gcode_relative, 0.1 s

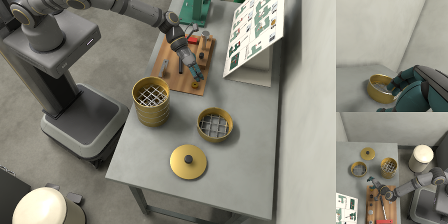R 685 161 109, 57 4 -82, 56 -76 35, 35, tips 13 16 104, 18 63 105, 3 63 105. Base. Camera 932 -412 882, -29 42 -86, 84 54 -2

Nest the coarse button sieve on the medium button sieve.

G91 G1 X-0.9 Y0.9 Z0.5 A0.0 B0.0 C0.0 S34.9
M100 (base) 2.7 -2.7 0.0
